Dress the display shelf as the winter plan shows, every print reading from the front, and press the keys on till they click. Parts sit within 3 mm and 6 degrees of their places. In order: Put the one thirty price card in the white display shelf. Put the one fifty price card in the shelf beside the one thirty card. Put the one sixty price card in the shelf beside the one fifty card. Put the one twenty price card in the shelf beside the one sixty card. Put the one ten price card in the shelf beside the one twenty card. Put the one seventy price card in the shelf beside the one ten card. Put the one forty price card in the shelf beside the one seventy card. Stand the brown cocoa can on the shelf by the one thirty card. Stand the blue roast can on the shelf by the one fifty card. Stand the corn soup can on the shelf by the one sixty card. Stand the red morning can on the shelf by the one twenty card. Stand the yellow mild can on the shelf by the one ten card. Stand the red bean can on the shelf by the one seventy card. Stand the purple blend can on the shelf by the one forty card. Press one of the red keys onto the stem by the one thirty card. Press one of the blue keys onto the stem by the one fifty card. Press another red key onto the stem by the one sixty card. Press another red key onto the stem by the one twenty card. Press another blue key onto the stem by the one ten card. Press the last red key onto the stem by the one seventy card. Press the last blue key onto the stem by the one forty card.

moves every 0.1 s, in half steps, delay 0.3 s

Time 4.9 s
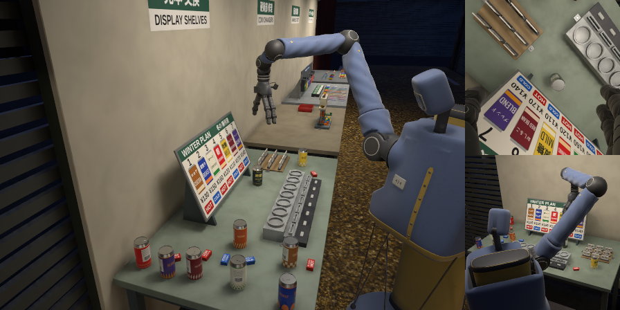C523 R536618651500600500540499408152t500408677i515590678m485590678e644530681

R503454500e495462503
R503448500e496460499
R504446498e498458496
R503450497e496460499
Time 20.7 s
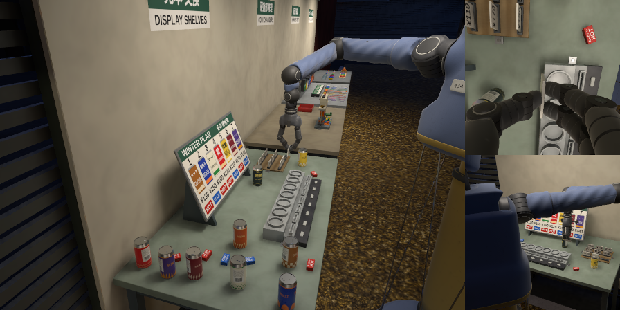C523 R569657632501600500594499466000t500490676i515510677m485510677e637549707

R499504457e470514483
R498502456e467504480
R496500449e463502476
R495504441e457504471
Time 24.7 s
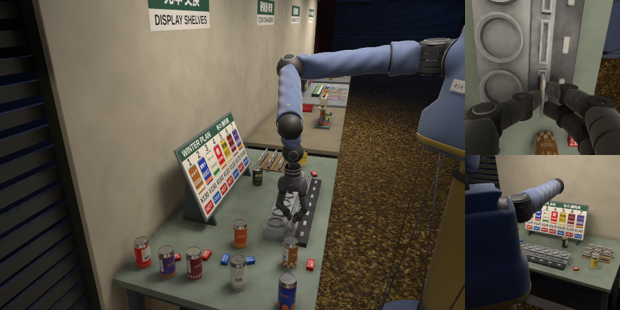C523 R556683517506600497594494466000t500490676i515510677m485510677e565555618

R503508500
R503508500
R503508500
R501506498
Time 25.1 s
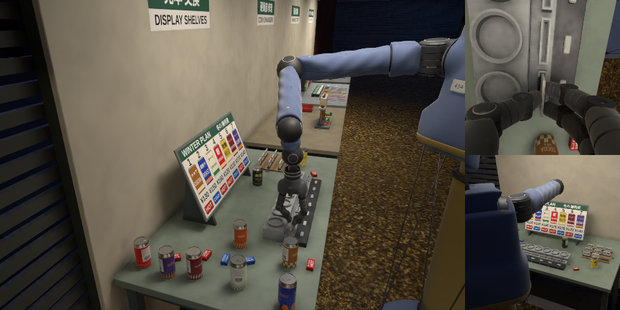C523 R556685517506600497594494466000t500490676i515510677m485510677e565556617

hold
Rt500514493i500488495m500488495
Rt500502499i500498499m500498499
Rt500499500i500501500m500501500
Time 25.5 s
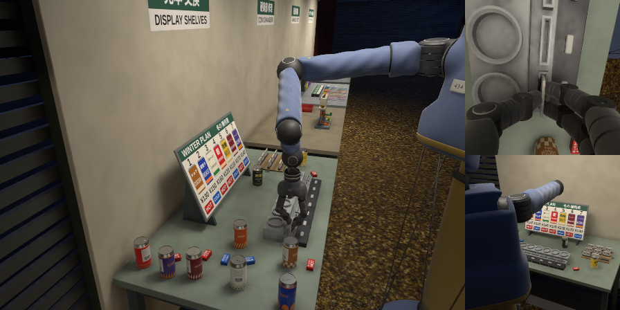C523 R556687517506600497594494467000t500490676i515510677m485510677e565558617

Rt500498500i500503500m500502500
Rt500497500i500503500m500503500
R504498498t500495500i500506500m500506500
Rt500494500m500506500
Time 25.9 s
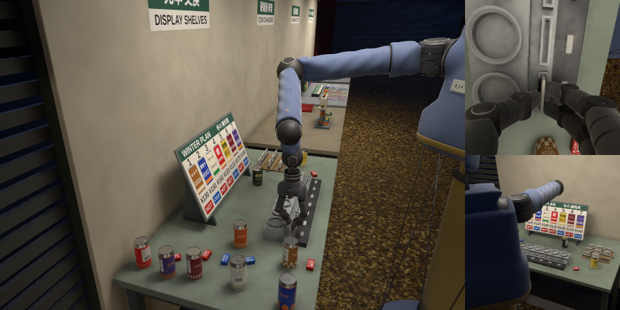C523 R556687517506600497594494466002t500487676i515512678m485512678e565558617

hold
Ri500502500
hold
hold
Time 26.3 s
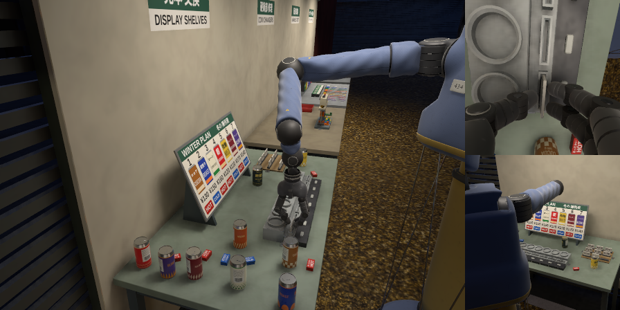C523 R556687517506600497594494466014t500481676i515517678m485517678e565558617

hold
hold
hold
hold
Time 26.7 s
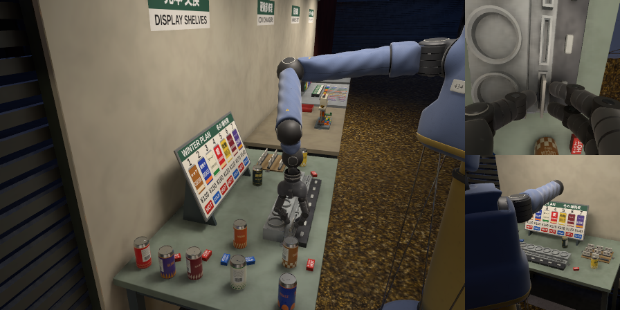C523 R556687517506600497594494466015t500480676i515518678m485518678e565558617

hold
R503480500
R503464508
R505460541
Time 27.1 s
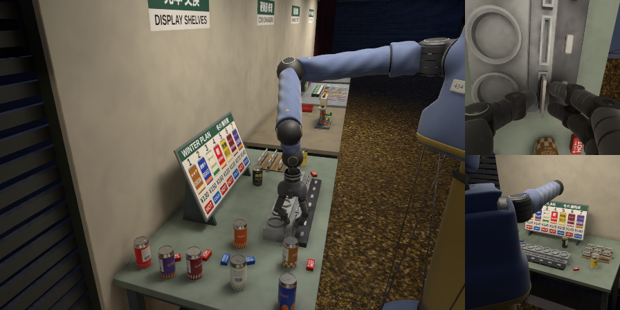C523 R556687517506600497594494466015t500480676i515518678m485518678e565558617

R508464577e522474576
R509472610e534474599
R511480625e544482611
R512486631503500500500e553490616
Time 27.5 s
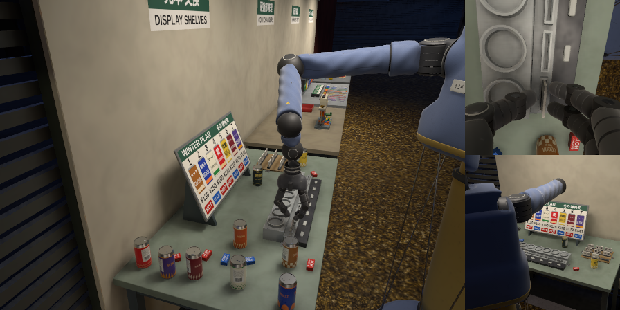C523 R556680526505600497594494466015t500480676i515518678m485518678e567553628

R510488630e557488609
R510492627502500501500e564490607
R510492627e573492609
R512494631e576492602
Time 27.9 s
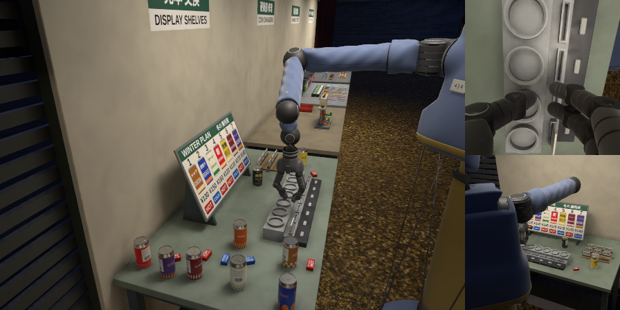C523 R558676555505600498594495466015t500480676i515518678m485518678e579549653

R512494631502500501500e582490598
R510496630503502503500
R510496630
R510498630
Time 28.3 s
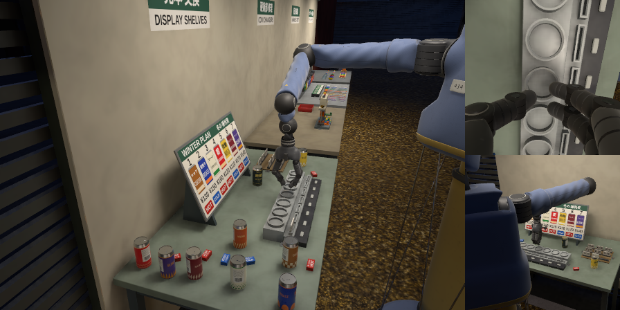C523 R560676584504600498594496466015t500480676i515518678m485518678e596546677

R512498628502500501500e589494571
R512500628503500503500
R510500630
R510502630
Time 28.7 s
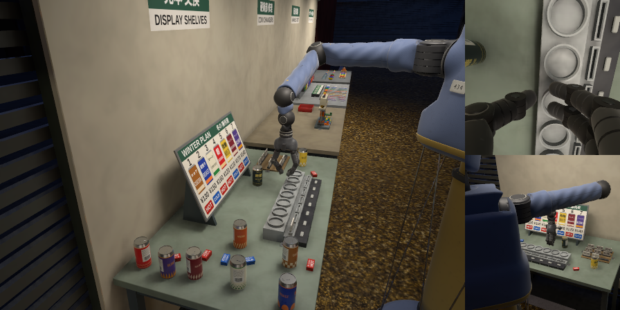C523 R562676614503600498594497466015t500480676i515518678m485518678e617545695

R510504630502500501500
R512508628
R510510627503500503500
R510516621
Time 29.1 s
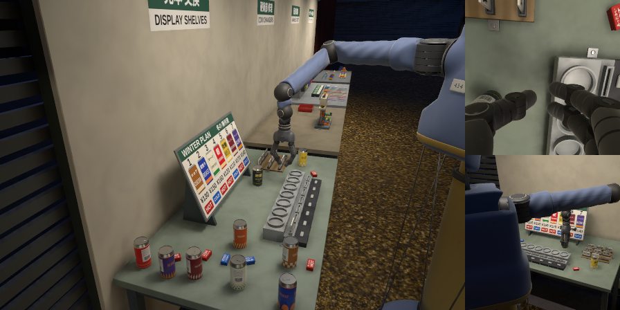C523 R564677644502600499594498466015t500480676i515518678m485518678e637545707

R510522608
R508526580e529504509
R506528552
R504522527
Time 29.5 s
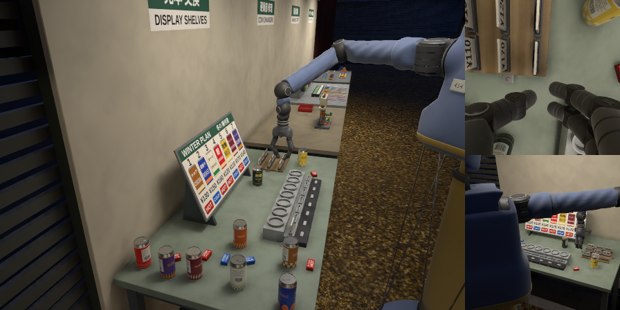C523 R565681671501600500594499466015t500480676i515518678m485518678e651544713

R505516510
R503508500
hold
hold
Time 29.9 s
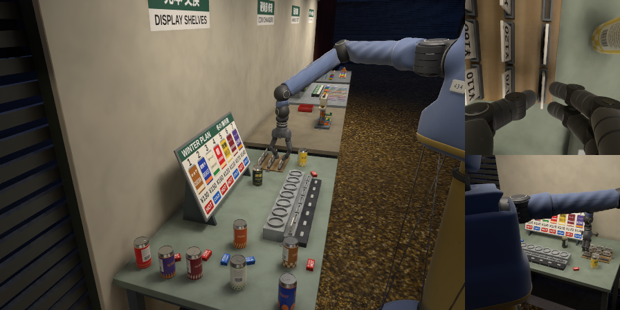C523 R566687679501600500594499466015t500480676i515518678m485518678e652545714

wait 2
R503496497
R501494496
hold
R503496497
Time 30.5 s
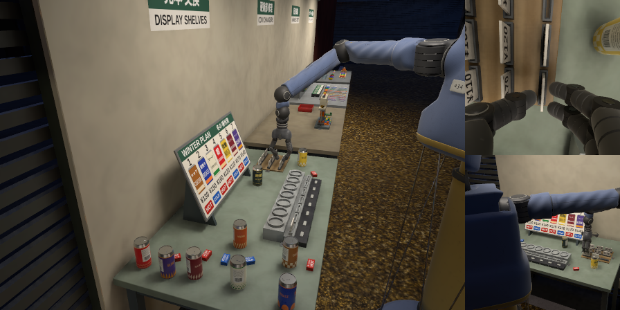C523 R566687679501600501594500466015t500480676i515518678m485518678e652545714

hold
hold
R504504498499500502500
R504510498t500499500m500501500
R504514498499500502500t500503499i500497499m500497499
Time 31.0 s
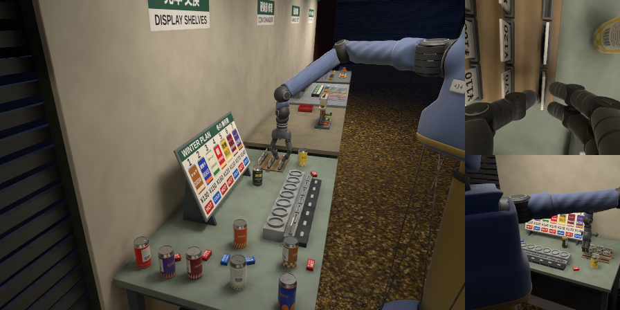C523 R566687678501600501594500466015t500480676i515518678m485518678e652545714

R501516498t500502500i500497500m500497500
R501512498t500503499i500497499m500497499
R501506498t500511496i500491497m500491497
R504502498t500501500i500499500m500499500
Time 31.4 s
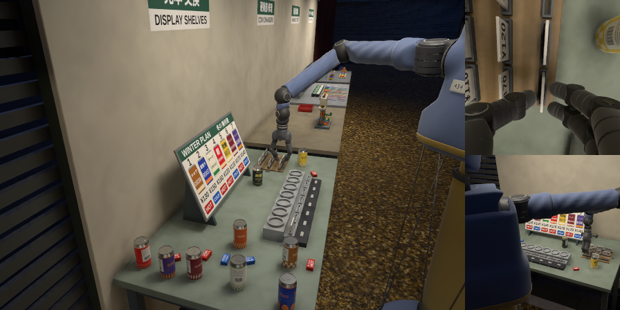C523 R566690678500600500594500466013t500481676i515517677m485517677e651545713

R504498498t500508497i500494498m500494498
Rt500509496i500492497m500493497
Rt500513494i500489496m500489496
R501498498t500517492i500485494m500486494
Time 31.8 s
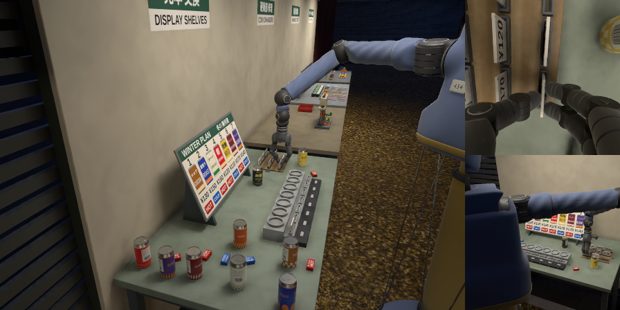C523 R566692678500600500594500466003t500487674i515512676m485513676e650545713

Rt500518491m500486494
Rt500518491i500485493m500485494
Rt500518491i500484493
hold
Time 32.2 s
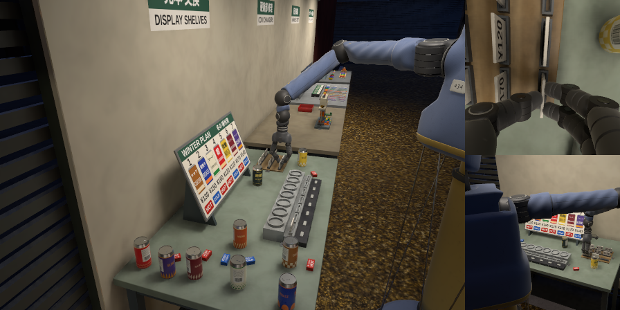C523 R566692678500600499594500466000t500489673i515510676m485510675e650546713

hold
R503478497
R502458491
R503444463
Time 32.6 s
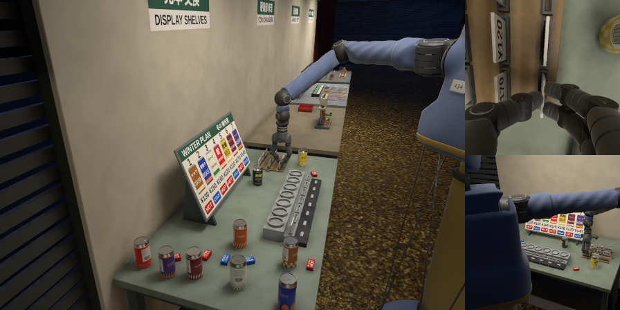C523 R566692678500600499594500466000t500490673i515510676m485510676e650546713

R503438429
R500446398
R499462381
R498474372500500497500
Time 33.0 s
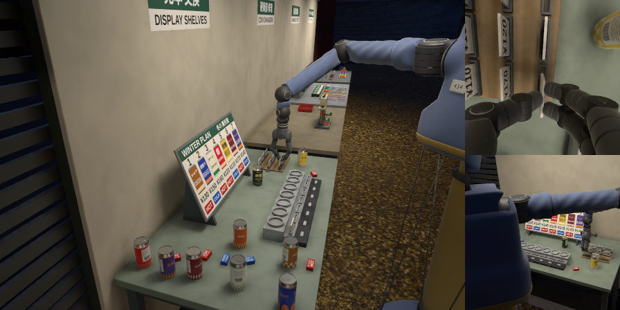C523 R566683672499600499594500466000t500490673i515510676m485510676e652545714

R498482370e421504467
R500486371e416500460
R500488371498500499500e413496455
R501490369500500497500
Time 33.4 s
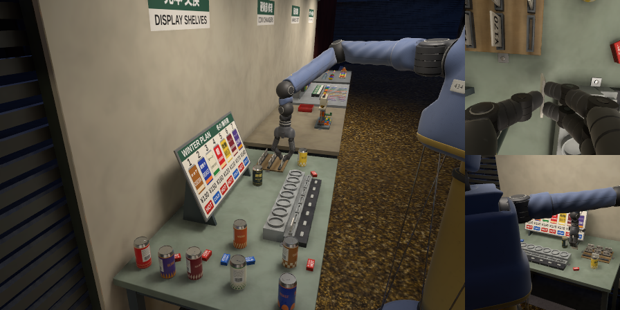C523 R565676646500600500594500466000t500490673i515510676m485510676e638545708

R500492371500500497500
R500496371
R500496371497500497500e412502430
R500496371
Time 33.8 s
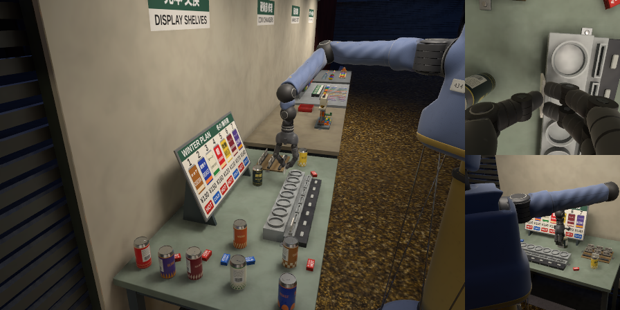C523 R565674617501600500594499466000t500490673i515510676m485510676e618545696

R500496371498500499500
R501498369
R500500371498500499500e421510404
R500504371i500484493m500484493e424508395
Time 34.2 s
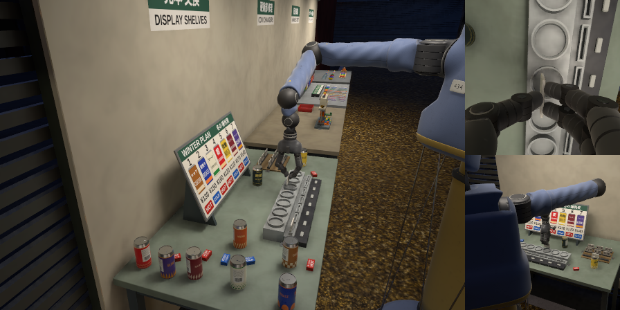C523 R564674588503600499594497466000t500490673i515510676m485510676e597546677

R500506371498500499500e429508392
R500508377
R500510389
R500518416
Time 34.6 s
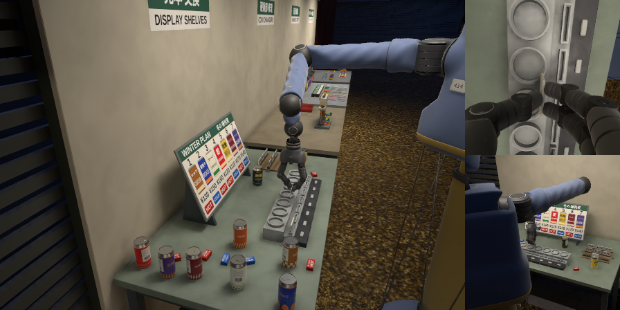C523 R563676559504600499594496466000t500490674i515510676m485510676e579548653

R501520443
R502516470
R503512490
R503504497500500500500
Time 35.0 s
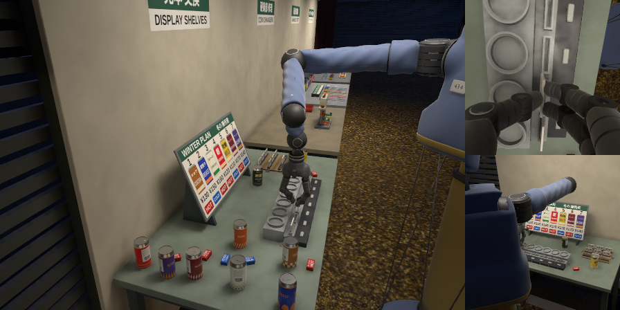C523 R563679538505600499594495466000t500489674i515510676m485510676e570552636

R503500500
hold
hold
hold
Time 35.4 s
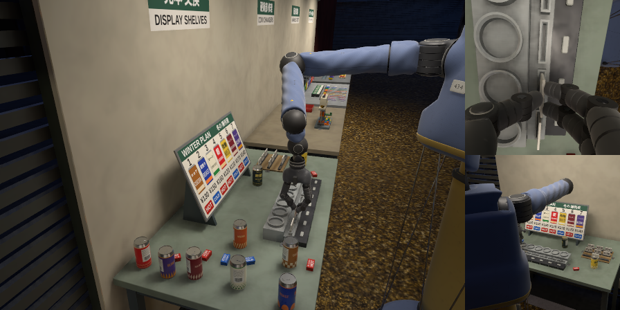C523 R563682535505600499594495466000t500489674i515510676m485510676e570554634

hold
hold
R503496500
hold
R503498500
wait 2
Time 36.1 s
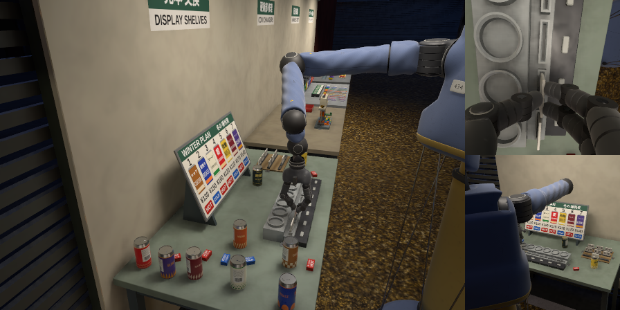C523 R563682535505600499594495466000t500489674i515510676m485510676e570554634

R501498498498500499500
R501502498497500495500
R500504500497500495500
R503506500
R503508500498500499500
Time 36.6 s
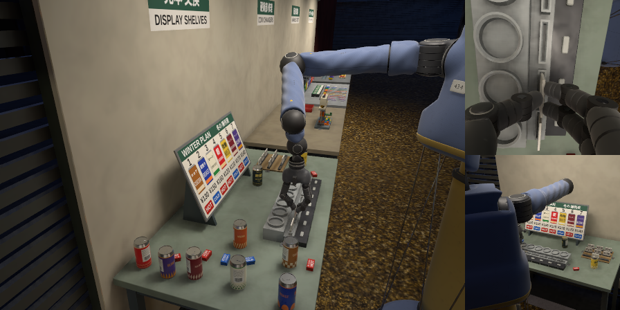C523 R563683535507600498594493466000t500489674i515510676m485510676e570554635

R501510498
R503510500
R503512500
R501506498
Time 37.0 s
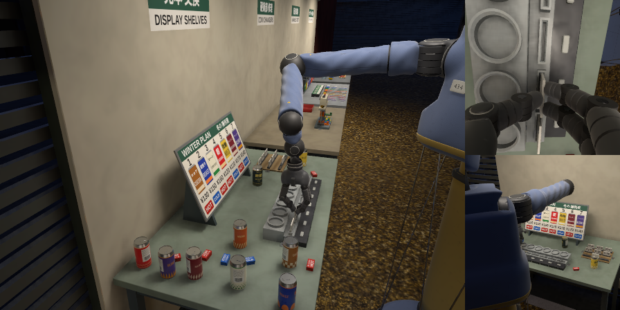C523 R562685535508600496594491466000t500489674i515510676m485510676e571555636

hold
Rt500509496i500492497m500492497
Rt500499500i500499500m500499500
Rt500499500i500501500m500501500
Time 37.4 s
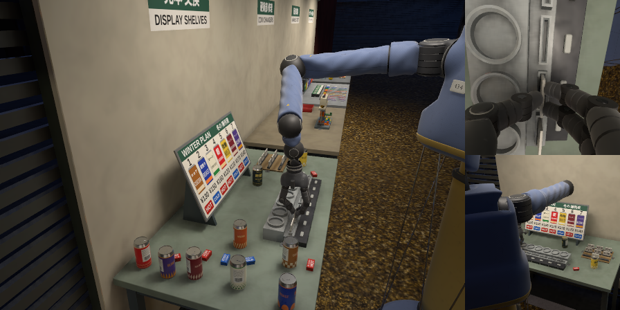C523 R562687535508600496594491466000t500489674i515510676m485510676e571557635

Rt500498500i500503500m500503500
hold
Rt500499500
hold
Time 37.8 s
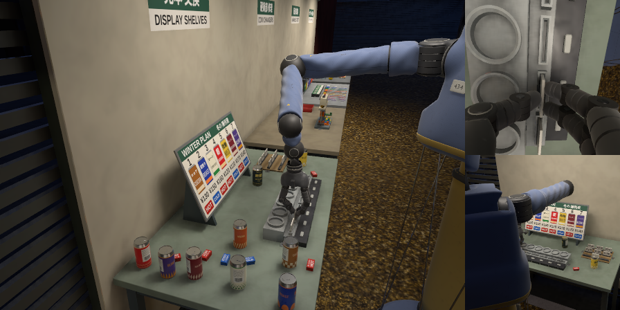C523 R562687535508600496594491466002t500487674i515512677m485512676e571557635

Rt500498500i500503500m500502500
Rt500496502i500504501m500504501
Rt500495502i500504501m500504501
Ri500503501m500503501
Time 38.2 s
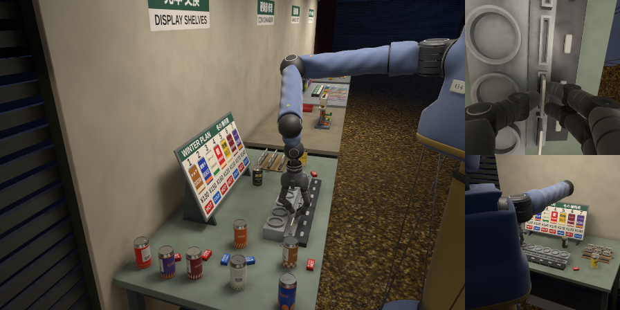C523 R562687535508600496594491466005t500486674i515514677m485513676e571557635

Rt500497501m500502501
hold
R503488500
R503472500m500501500e500480506
R502460520
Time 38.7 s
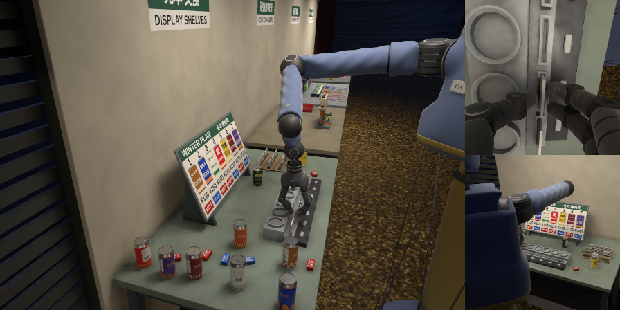C523 R562687535508600496594491466014t500481676i515517678m485517678e571557635

R496454554502500501500
R493460589
R491472613
R489484624502500501500e561486604
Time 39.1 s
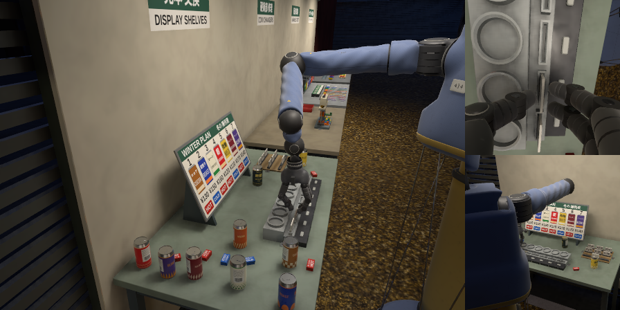C523 R562681539508600497594491466015t500480676i515518678m485518678e573551642

R487490626e561486594
R489494624e564488589
R489496624502500501500e569492588
R489498624e570492581
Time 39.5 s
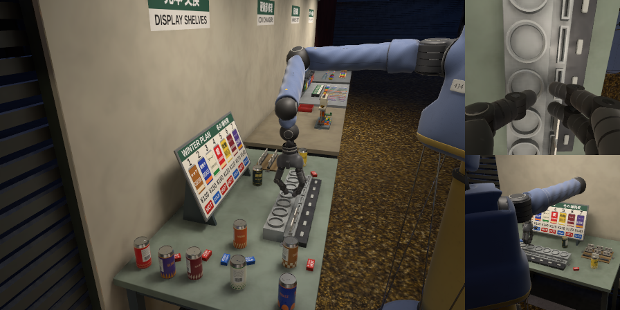C523 R559676564507600497594492466015t500480676i515518678m485518678e586547664

R489500624503500503500
R489502624
R490504626503500503500
R487502626
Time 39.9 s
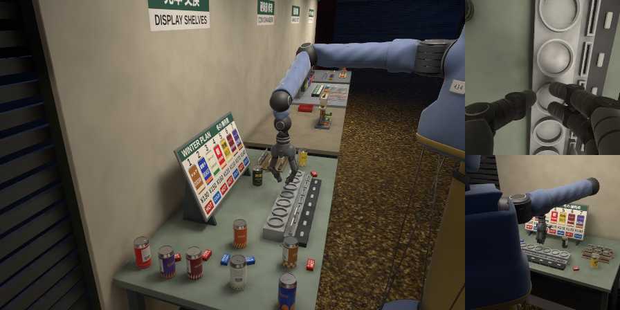C523 R556675593506600497594493466015t500480676i515518678m485518678e602545682

R490504623e565496550
R489504624502500504500e562494545
R487504623
R489504624
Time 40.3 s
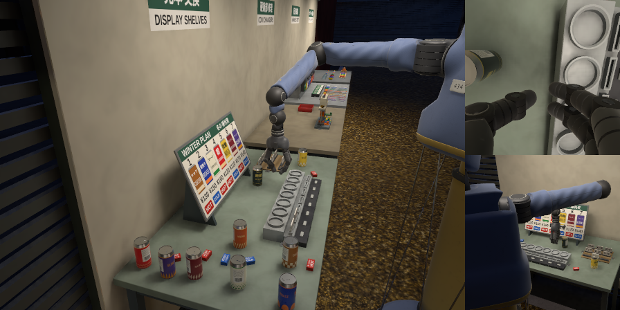C523 R553677621505600498594495466015t500480676i515518678m485518678e618545696

R489506624503502503500
R489506624
R489506624503500503500
R489506624
